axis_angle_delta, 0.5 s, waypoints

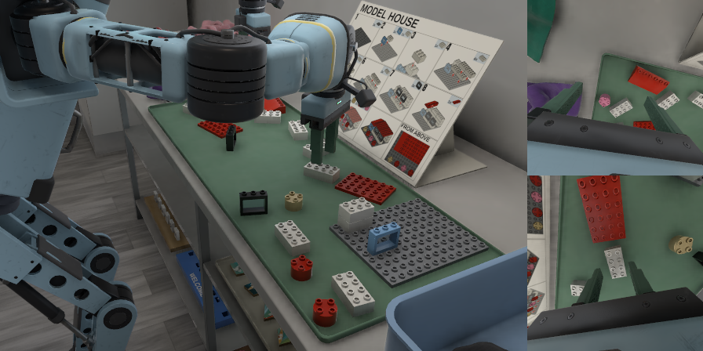R 498 -371 58, 1 0 -100, -86 -51 -1, 46. L 560 83 112, 0 0 -100, 0 -100 0, 110. Base. Camera 21 -1085 490, 38 78 -50, 90 -44 0

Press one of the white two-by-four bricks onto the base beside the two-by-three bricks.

right position: -0.1 -0.2 -2.2
left position: 0.0 0.0 0.1
base: 0.0 0.0 0.0
